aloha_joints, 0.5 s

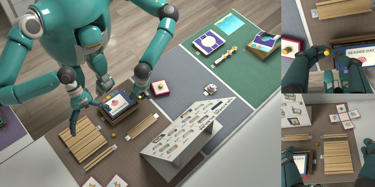R joints 52 68 -32 131 48 -90 153, 489 -253 994, 63 -3 -77, -1 -100 3, 126, tips 0 -93 133, 12 92 135, -12 91 135. L joints 98 35 -87 85 -86 76 -31, 482 27 890, -1 0 -100, -19 -98 0, 10, tips 0 13 143, 12 -13 145, -12 -14 145. Torso joints 474. Base. Camera 913 -425 2016, -34 36 -87, 65 76 6
[1.716, 0.605, -1.526, 1.485, -1.500, 1.331, -0.540, 0.08, 0.000, 0.013, 0.143, 0.012, -0.013, 0.145, -0.012, -0.014, 0.145, 0.903, 1.182, -0.556, 2.291, 0.839, -1.569, 2.677, 1.00, 0.000, -0.093, 0.133, 0.012, 0.092, 0.135, -0.012, 0.091, 0.135, 0.474, 0.000, 0.000, 0.000]

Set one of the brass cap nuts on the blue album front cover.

[1.745, 0.553, -1.524, 1.516, -1.496, 1.337, -0.115, 0.00, 0.000, -0.005, 0.135, 0.012, 0.003, 0.138, -0.012, 0.003, 0.138, 0.903, 1.182, -0.556, 2.291, 0.839, -1.568, 2.677, 1.00, 0.000, -0.093, 0.133, 0.012, 0.092, 0.135, -0.012, 0.091, 0.135, 0.474, 0.000, 0.000, 0.000]
